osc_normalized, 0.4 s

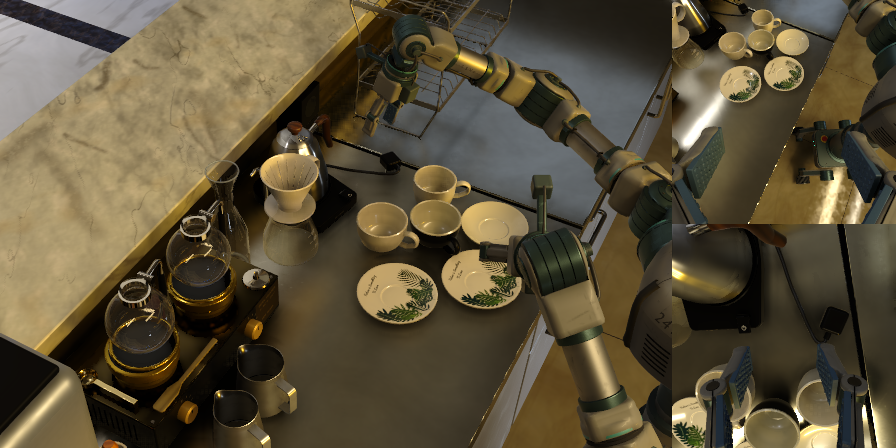R 561 -512 1059, 23 -5 -97, -65 -75 -12, 57. L 390 109 1318, -5 -73 -68, -100 8 -1, 96. Base. Camera 671 1054 2286, -1 -72 -70, -100 0 2

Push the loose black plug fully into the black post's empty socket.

[-0.209, -0.114, -0.218, 0.252, 0.278, -0.239, -0.18, 0.000, 0.000, 0.000, 0.000, 0.000, 0.000, -1.00, 0.000, 0.000, 0.000]
